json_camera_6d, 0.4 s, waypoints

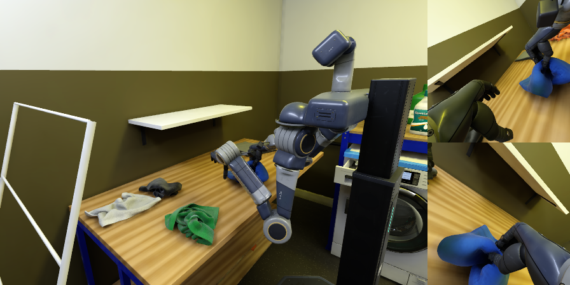R 206 104 1179, -12 87 47, -56 -45 69, 0, tips 23 33 123, 22 52 126, 3 46 125, -11 42 119, -28 49 109. L 42 117 1022, -3 75 66, 15 66 -74, 80, tips 15 1 124, 21 -94 125, 4 -94 125, -13 -95 122, -27 -95 107. Base. Camera 1354, -3 -96 -28
{"right": {"position": [0.206, 0.104, 1.179], "rotation": [-0.820, 0.180, -0.544, -0.560, -0.452, 0.694], "gripper": 0.000, "thumb": [0.023, 0.033, 0.123], "index": [0.022, 0.052, 0.126], "middle": [0.003, 0.046, 0.125], "ring": [-0.011, 0.042, 0.119], "little": [-0.028, 0.049, 0.109]}, "left": {"position": [0.042, 0.117, 1.022], "rotation": [0.989, -0.075, 0.128, 0.145, 0.656, -0.740], "gripper": 0.080, "thumb": [0.015, 0.001, 0.124], "index": [0.021, -0.094, 0.125], "middle": [0.004, -0.094, 0.125], "ring": [-0.013, -0.095, 0.122], "little": [-0.027, -0.095, 0.107]}, "base": [0.000, 0.000, 0.000]}

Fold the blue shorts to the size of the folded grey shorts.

{"right": {"position": [0.206, 0.104, 1.180], "rotation": [-0.820, 0.179, -0.543, -0.559, -0.452, 0.695], "gripper": 0.000, "thumb": [0.022, 0.074, 0.101], "index": [0.017, 0.022, 0.110], "middle": [0.005, 0.035, 0.118], "ring": [-0.012, 0.041, 0.119], "little": [-0.028, 0.049, 0.109]}, "left": {"position": [0.086, 0.141, 1.038], "rotation": [0.997, -0.048, 0.060, 0.075, 0.789, -0.610], "gripper": 0.080, "thumb": [0.015, 0.001, 0.124], "index": [0.021, -0.094, 0.125], "middle": [0.004, -0.094, 0.125], "ring": [-0.012, -0.095, 0.121], "little": [-0.028, -0.096, 0.107]}, "base": [0.000, -0.001, 0.000]}
